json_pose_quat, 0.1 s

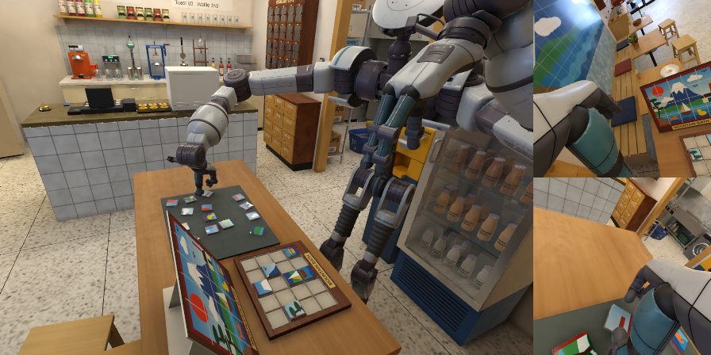R 569 -469 31, -1 -1 -100, -89 -46 1, 29, tips 25 24 134, 24 92 135, 9 54 92. L 648 304 505, 0 0 -100, -100 0 0, 119, tips 22 14 152, 30 -130 154, 6 -130 154. Base. Camera 1091 474 666, -60 -65 -47, -75 66 5
{"right": {"position": [0.569, -0.469, 0.031], "rotation": [0.005, 0.853, -0.521, -0.003], "gripper": 0.029, "thumb": [0.025, 0.024, 0.134], "index": [0.024, 0.092, 0.135], "middle": [0.009, 0.054, 0.092]}, "left": {"position": [0.648, 0.304, 0.505], "rotation": [0.001, -0.707, 0.708, 0.001], "gripper": 0.119, "thumb": [0.022, 0.014, 0.152], "index": [0.030, -0.130, 0.154], "middle": [0.006, -0.130, 0.154]}, "base": [0.000, 0.000, 0.000]}

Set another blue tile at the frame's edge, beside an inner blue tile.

{"right": {"position": [0.570, -0.470, 0.024], "rotation": [0.005, 0.856, -0.518, -0.003], "middle": [0.009, 0.054, 0.093]}}
